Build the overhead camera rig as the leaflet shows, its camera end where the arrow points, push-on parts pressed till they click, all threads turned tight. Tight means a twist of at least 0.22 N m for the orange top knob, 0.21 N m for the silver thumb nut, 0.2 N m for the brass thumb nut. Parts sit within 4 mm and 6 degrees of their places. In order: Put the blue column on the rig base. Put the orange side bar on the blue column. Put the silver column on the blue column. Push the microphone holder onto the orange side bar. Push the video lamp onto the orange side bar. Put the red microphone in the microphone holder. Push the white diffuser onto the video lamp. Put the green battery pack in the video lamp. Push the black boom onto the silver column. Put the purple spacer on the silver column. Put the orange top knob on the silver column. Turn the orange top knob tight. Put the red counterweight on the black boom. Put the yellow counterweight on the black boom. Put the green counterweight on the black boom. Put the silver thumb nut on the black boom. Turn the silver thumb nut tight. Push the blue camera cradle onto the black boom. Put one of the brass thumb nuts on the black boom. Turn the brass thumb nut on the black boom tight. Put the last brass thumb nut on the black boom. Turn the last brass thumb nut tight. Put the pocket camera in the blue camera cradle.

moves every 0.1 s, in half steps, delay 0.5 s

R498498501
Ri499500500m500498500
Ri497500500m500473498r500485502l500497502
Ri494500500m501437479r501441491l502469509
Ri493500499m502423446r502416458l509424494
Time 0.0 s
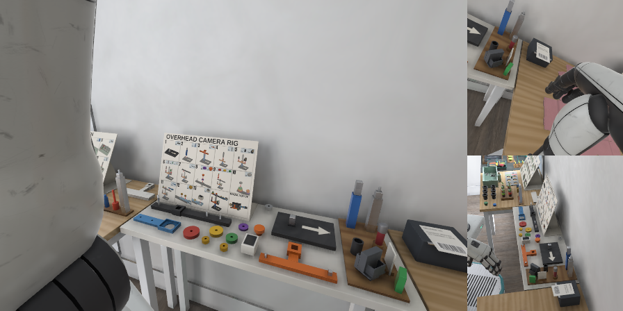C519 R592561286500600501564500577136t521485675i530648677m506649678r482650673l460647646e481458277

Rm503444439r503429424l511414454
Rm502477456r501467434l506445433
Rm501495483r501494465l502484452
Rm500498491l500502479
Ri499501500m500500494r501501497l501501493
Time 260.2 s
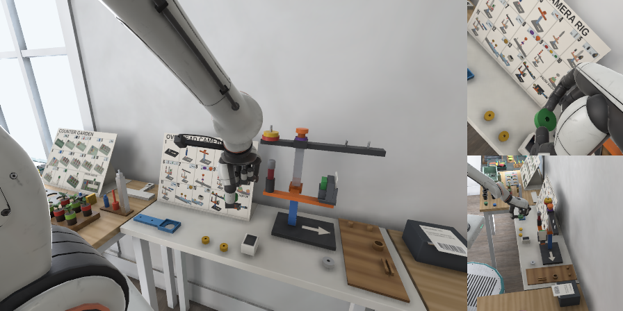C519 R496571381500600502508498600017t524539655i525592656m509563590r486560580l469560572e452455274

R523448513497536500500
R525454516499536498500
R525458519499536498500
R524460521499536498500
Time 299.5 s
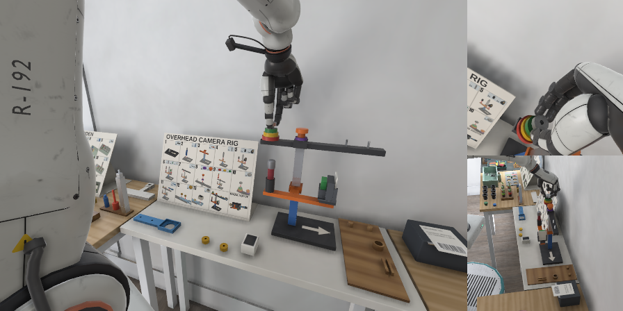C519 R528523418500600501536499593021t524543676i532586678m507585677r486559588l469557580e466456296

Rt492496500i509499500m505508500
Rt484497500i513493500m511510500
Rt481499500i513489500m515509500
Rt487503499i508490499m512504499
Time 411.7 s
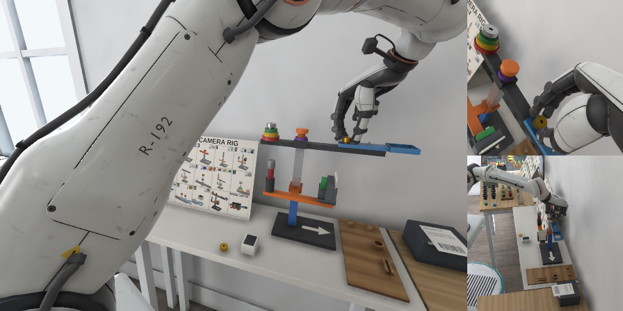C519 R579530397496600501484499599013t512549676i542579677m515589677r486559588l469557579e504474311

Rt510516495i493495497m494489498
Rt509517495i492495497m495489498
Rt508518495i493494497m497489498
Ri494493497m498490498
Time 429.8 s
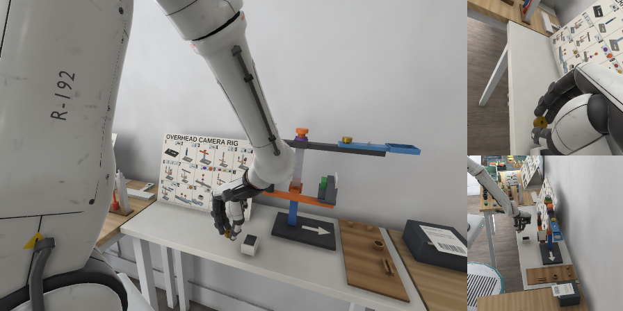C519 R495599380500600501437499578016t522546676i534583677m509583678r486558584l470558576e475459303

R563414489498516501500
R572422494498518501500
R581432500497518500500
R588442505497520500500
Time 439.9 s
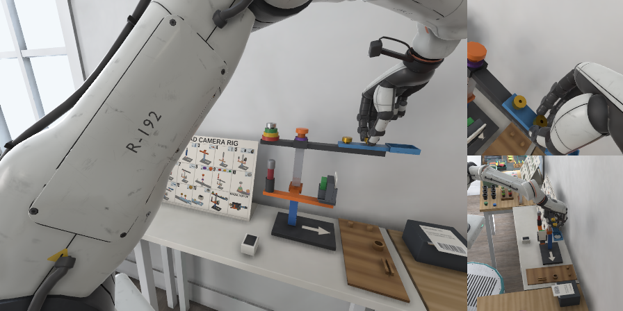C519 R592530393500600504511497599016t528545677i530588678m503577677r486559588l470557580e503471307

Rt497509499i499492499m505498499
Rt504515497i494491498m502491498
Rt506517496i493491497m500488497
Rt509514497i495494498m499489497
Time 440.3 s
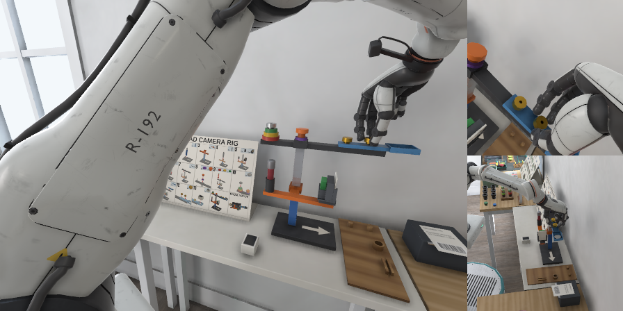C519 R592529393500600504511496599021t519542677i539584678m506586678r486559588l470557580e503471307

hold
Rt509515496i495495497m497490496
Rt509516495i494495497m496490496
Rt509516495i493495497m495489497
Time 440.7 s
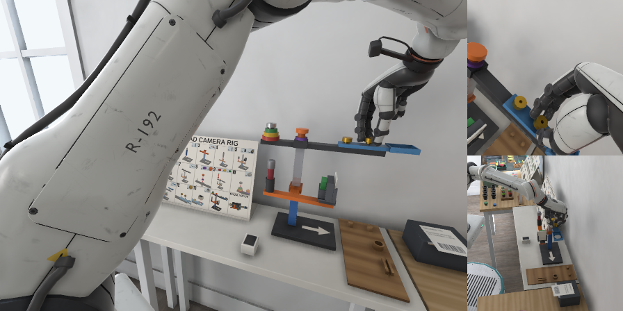C519 R592530393500600504511497599012t513548676i541576678m513586677r486559588l470557580e503471307

Rt508517495i493494497m495489497
Rt507517494i493493496m496489497
Rt506518494i494492496m498489497
Ri496492496m499490497
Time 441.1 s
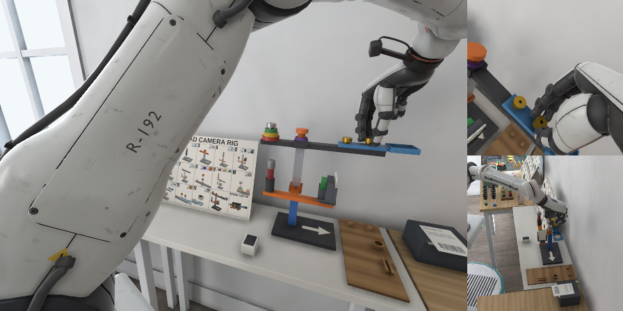C519 R592529393500600503511497599013t518547677i538579678m513583678r486559588l470557580e503471307

Rt501500500i499501499m497500501
Rt501497500i502503500m495503501
Rt500496500i503503500m496504501
Rt496497499i506499499m499506500
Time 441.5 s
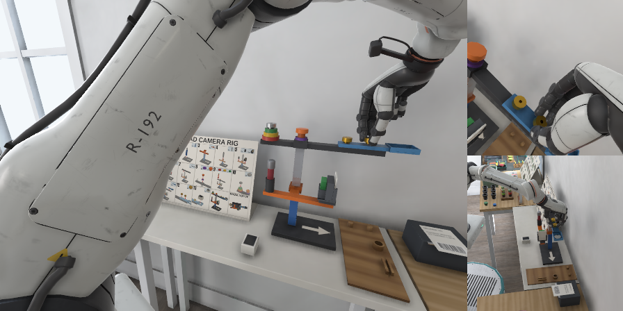C519 R592530393500600503511497599013t525547677i531585679m506578677r486559588l470557580e503471307

Rt490498500i508495500m505508500
Rt486500500i510491500m510510500
Rt487501500i507491500m510508500
Rt494506499i502492499m507501499
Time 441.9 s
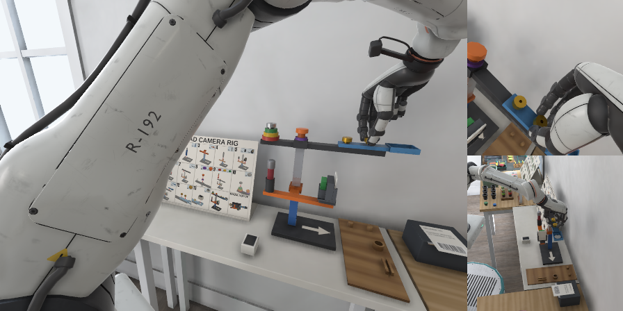C519 R592529393500600504511497599016t528545677i530588678m502577678r486559588l470557580e503471307

Rt501513498i496492498m503493498
Rt506518497i493491498m501489498
Rt509515497i494494498m499489497
Rm498489497
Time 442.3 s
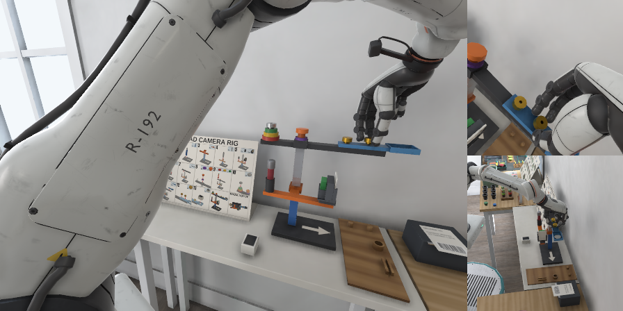C519 R592529393500600504511496599021t519542676i539584678m506586678r486559588l470557580e503471307

Rt509514496i495495497m496489496
Rt510515496i495495498
Rt510515495i494495497m495489496
Rt510516495i494495497m495488497
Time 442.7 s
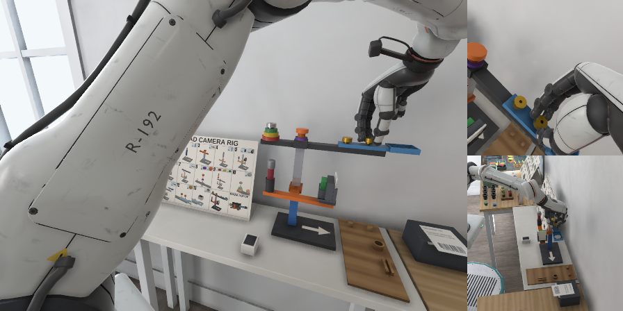C519 R592529393500600504511497599011t513548676i540576677m514586677r486559588l470557580e503471307

Rt509517495i493494497m496488497
Rt508518495i494493497m497488497
Rm498489497
Rt503502499i498501499m498498500
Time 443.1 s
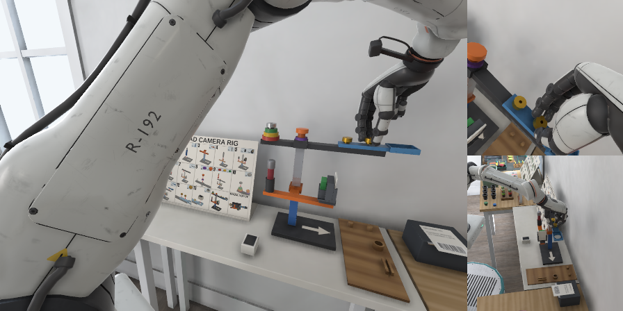C519 R592529393500600504511497599013t517547677i537580678m512584678r486559588l470557580e503471307

Rt503499499i500502499m496501500
Rt502497499i501503499m495503500
Rt500498499i504501499m497504500
Rt493498500i507497500m503507500
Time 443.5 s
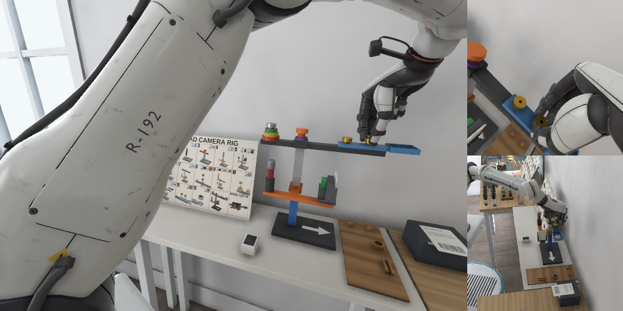C519 R592529393500600503511497599014t525546677i531585679m506578678r486559588l470557580e503471307

Rt487499500i510493500m509509500
Rt485501500i509490500m511509500
Rt491504500i504491500m508504500
Rt499510499i498492499m504496499
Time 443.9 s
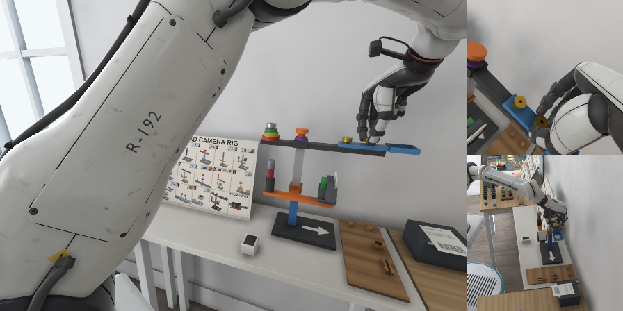C519 R592530393500600503511497599018t528544676i530588678m501578678r486559588l470557580e503471307

Rt505516498i493491498m501490498
Rt506517496i493491497m500489497
Rt509514497i495494498m499489497
Ri496495497m497489496
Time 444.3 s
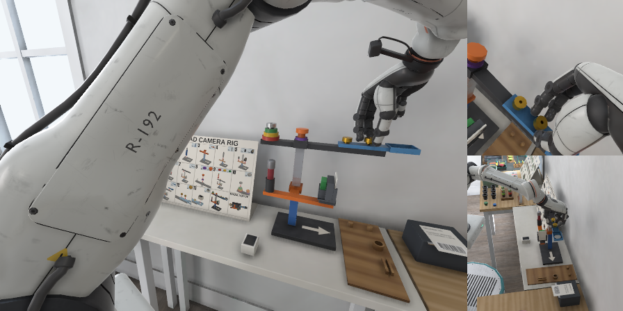C519 R592529393500600504511497599020t514543676i542580678m511589678r486559588l470557580e503471307

Rt510514496i495496497m496489496
Rt510515495i494496497m495489496
Rt510516495i494495497m495488496
Rt510517495i494494497m496488497
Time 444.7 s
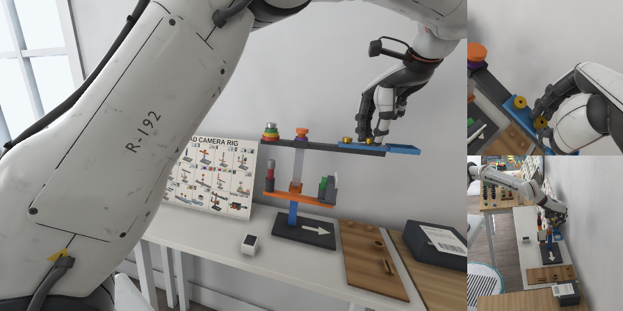C519 R592529393500600504511497599011t513548676i539576678m514585678r486559588l470557580e503471307

Ri494493497m497488497
Rt508518495i494492497m498488497
Ri495491496
Rt503501499i499501499m497499500
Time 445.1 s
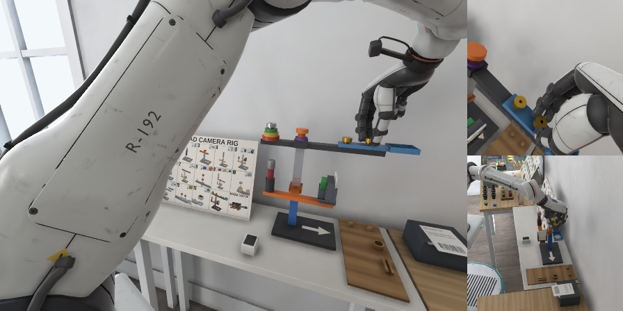C519 R592529393500600503511497599014t518547676i536581678m511583678r486559588l470557580e503471307

Rt502497499i502503499m495503500
Rt499497499i504502499m495504500
Rt495497499i506498499m500507500
Rt489499500i509494500m506509500
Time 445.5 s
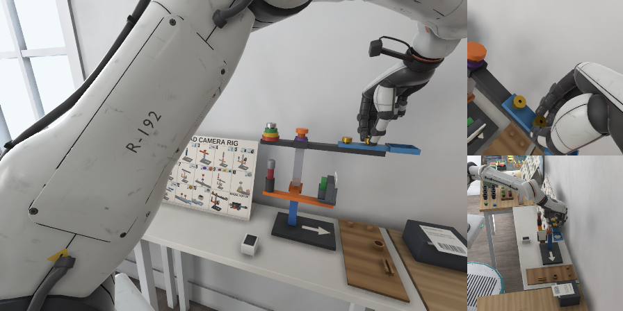C519 R592529393500600503511497599014t526546677i530586679m506577678r486559588l470557580e503471307

Rt486500500i510490500m510509500
Rt488503500i506491500m509506500
Rt495507499i500492499m506499499
Rt502514498i495492498m503493498
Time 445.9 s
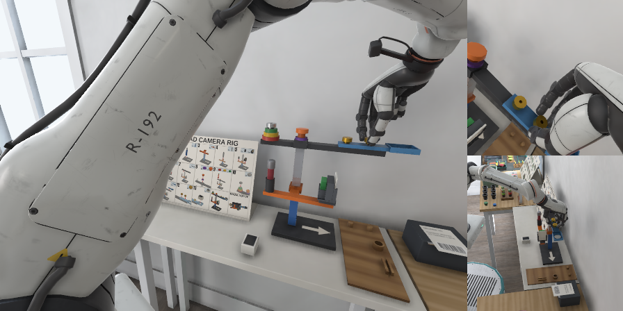C519 R592530393500600504511497599019t528544676i532588678m501579677r486559588l470557580e503471307

Rt506517497i493491498m501489498
Rt509515497i494494498m499488497
Rt510515497m497489497
Ri495495497m496489496
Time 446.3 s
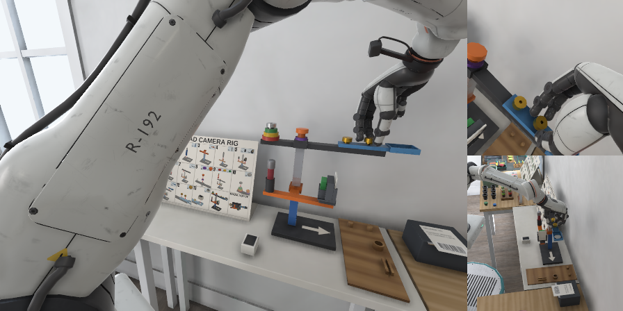C519 R592529393500600504511497599018t513544676i542578678m512589677r486559588l470557580e503471307

Rt510516495i495495497m495489496
Rt510517495i494494497m495488497
Rt509517495i494493497m496488497
Rt507518495i494492496m497489497
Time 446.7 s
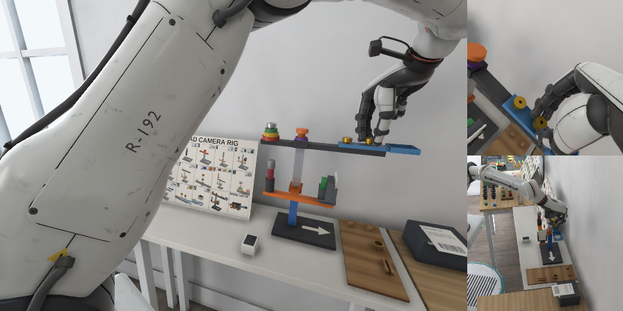C519 R592529393500600504511496599013t514547676i538577678m515585678r486559588l470557580e503471307

Rt506518494i494492496m497490497
Rm498491497
Rt502501499i498500499m497500500
Rt501497500i501502499m496503501
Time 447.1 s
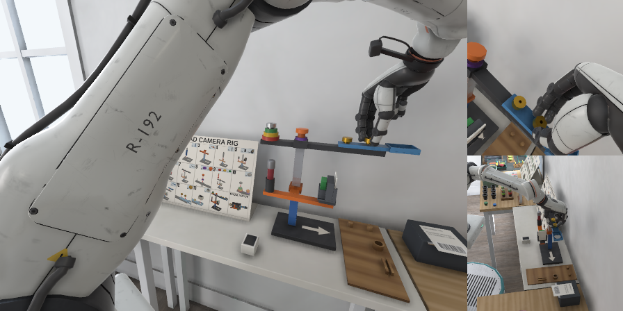C519 R592529393500600503511497599015t520546677i536582679m510582677r486559588l470557580e503471307

Rt500496500i502503499m495504501
Rt497497500i505500500m498505501
Rt491498500i508496500m504508500
Rt486500500i510491500m509509500
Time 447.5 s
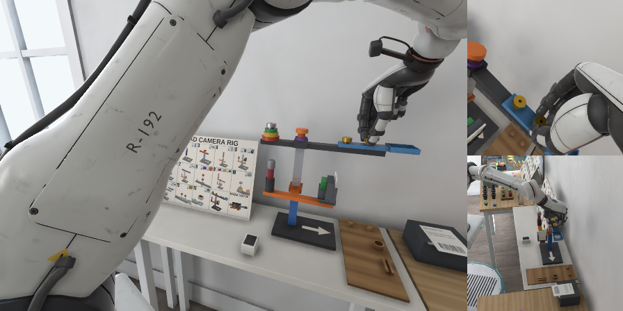C519 R592529393500600503511497599012t528547676i530586678m506576677r486559588l470557580e503471307

Rt486501500i508490500m510508500
Rt493505500i503492500m507502500
Rt500511498i497492498m504495498
Rt505517496i493491497m501490497
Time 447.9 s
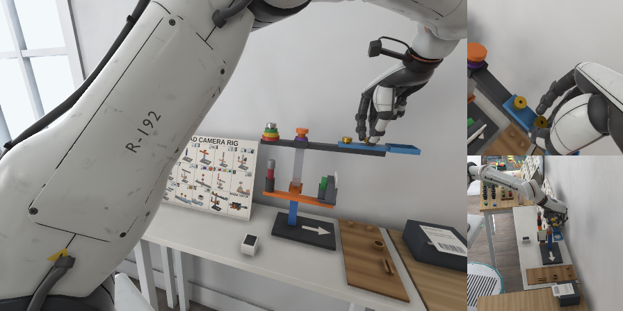C519 R592529393500600504511497599020t527543676i533588678m501580678r486559588l470557580e503471307

Rt509515497i494494498m499488497
hold
Rt509514497i495495498
Rt508515496i495495498m497490497
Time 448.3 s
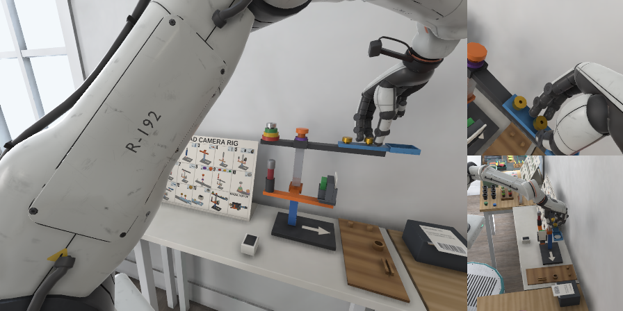C519 R592529393500600504511497599018t512544676i543578678m512589678r486559588l470557580e503471307

Rt509516495i494495497m496490496
Rt509516495i493495497m495489497
R497500500t508517495m496489497
Rt507517494i494493496m497489497
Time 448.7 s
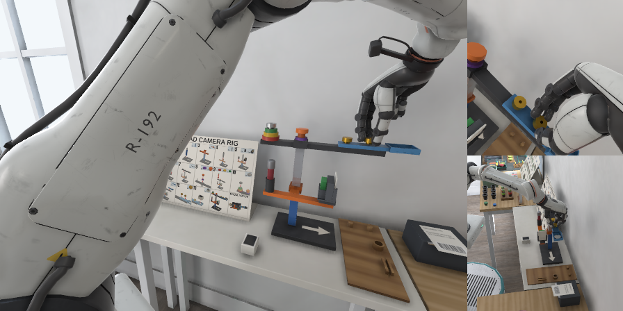C519 R592529393500600504511496599012t516547677i539577678m514584678r486559588l470557580e503471307

Rt506518494i495492496m498490497
Rt503502499i497501499m497498500
Rt502499500i500502500m496501501
Rt502497500i502503500m495503501
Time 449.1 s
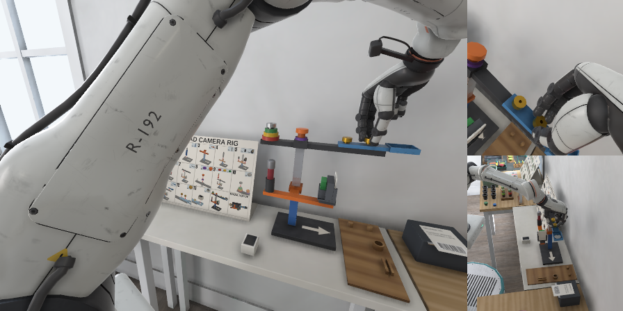C519 R592529393500600503511497599014t521547677i535582679m510581677r486559588l470557580e503471307

Rt500497499i503502499m497504500
Rt494497500i506498500m502506500
Rt488499500i509493500m507509500
Rt485501500i509490500m510509500
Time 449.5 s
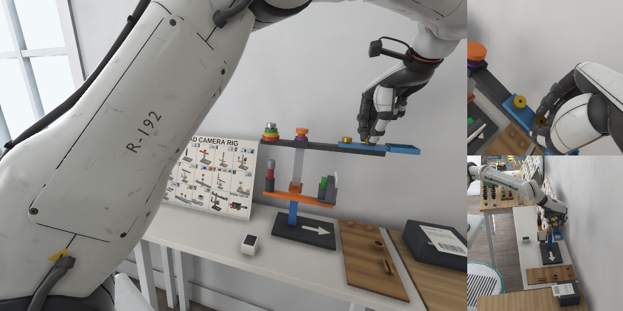C519 R592530393500600503511497599013t527547677i529586678m505576677r486559588l470557580e503471307

Rt490504499i505491499m509505499
Rt497509499i499492499m505498499
Rt504515498i495492498m502491498
Rt506517497i493491498m500489498
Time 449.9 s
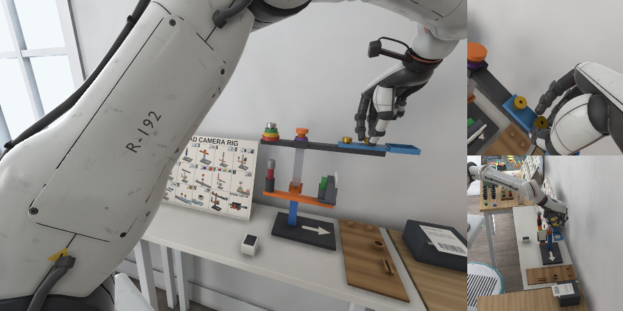C519 R592530393500600504511497599020t527543676i533588678m502581678r486559588l470557580e503471307

Rt509514497i495495498m499489497
Ri495495498m497490497
Rt510514496i495496497m496490496
Rt510515495i495495497m496489496
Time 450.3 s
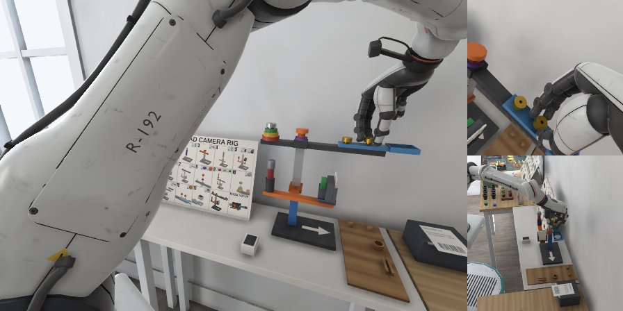C519 R592530393500600504511497599013t513547676i541576677m513587677r486559588l470557580e503471307

Rt510516495i494495497m496489497
Ri494494497m496488497
Rt508517495i494494497m496488497
Rt507518495i495493497
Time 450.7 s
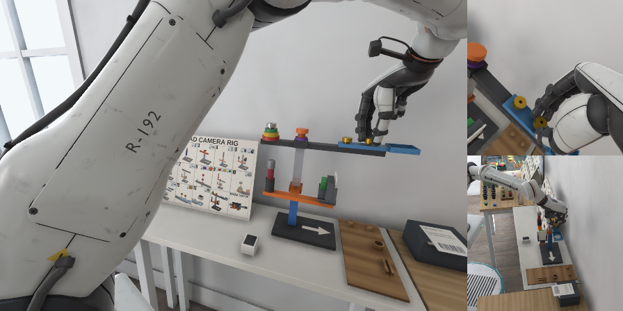C519 R592529393500600504511497599012t516547677i538578678m513584678r486559588l470557580e503471307

Ri496492497m499489497
Rt503501499i498501499m497499500
Rt503498499i501504499m495502500
Rt501497499i502503499
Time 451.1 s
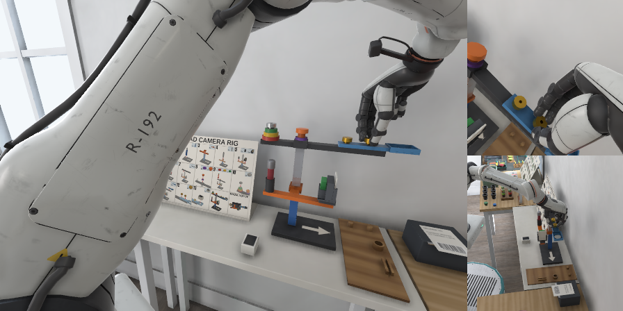C519 R592529393500600503511497599014t522546677i533583678m508580678r486559588l470557580e503471307

Rt497498499i505500499m499506500
Rt490498500i508495500m505508500
Rt486500500i510491500m510510500
Rt487502500i508491500m510508500
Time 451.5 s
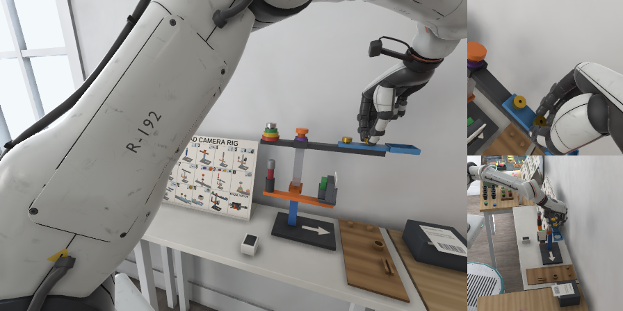C519 R592529393500600503511497599014t527546677i529586679m505576678r486559588l470557580e503471307

Rt494506500i502492500m507501500
Rt501513499i496492499m503493499
Rt506517497i493490498m501489498
Rt509515497i494494498m499488497
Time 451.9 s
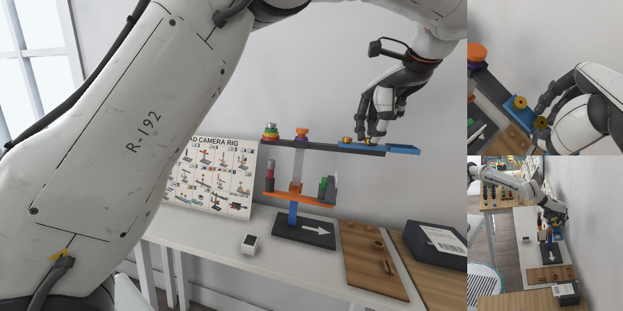C519 R592530393500600504511497599021t524543676i535587677m503582677r486559588l470557580e503471307

Ri495495498
Rt509515496m496489496
Rt510515495i495496497m495489496
Rt510516495i494496497m495489496
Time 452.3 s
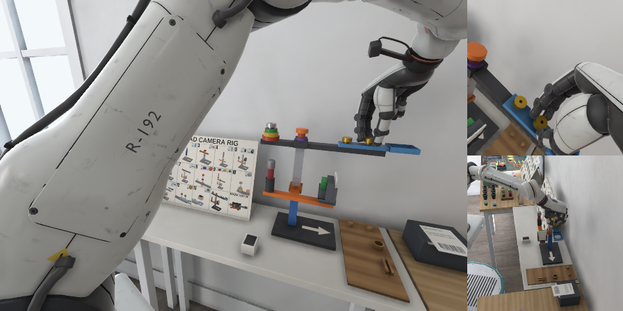C519 R592530393500600504511497599012t513548676i540576678m514586678r486559588l470557580e503471307

Rt510516495i493495497m496488497
Rt509517495i494494497m496488497
Rt509518495i494493497m497488497
Ri495493496m498488496
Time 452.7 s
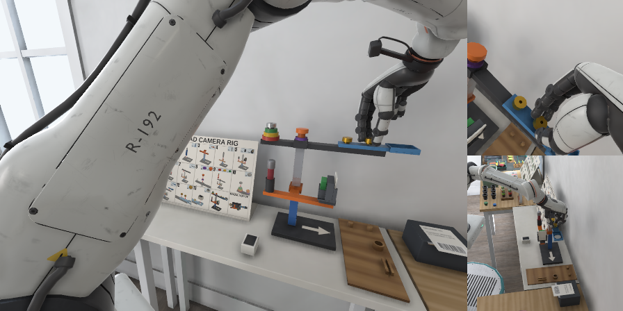C519 R592529393500600504511497599012t515547677i538577678m514585678r486559588l470557580e503471307

Rt504502499i498501499m498498500
Rt502499499i501502499m496501500
Rt501497499i502503499m495503500
Rt499498499i504501499m498504500
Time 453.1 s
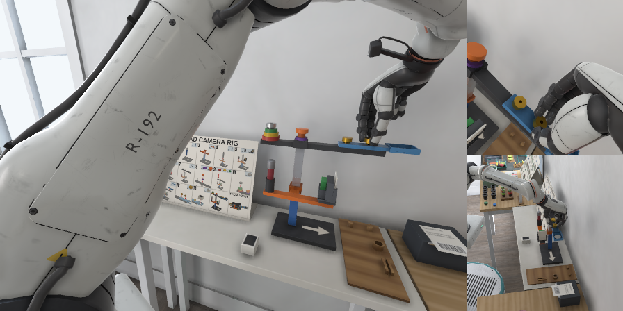C519 R592529393500600504511497599015t523546677i532584679m507580678r486559588l470557580e503471307

Rt493498500i507497500m503507500
Rt487500500i510492500m508509500
Rt485501500i509490500m510509500
Rt491504500i504491500m508504500
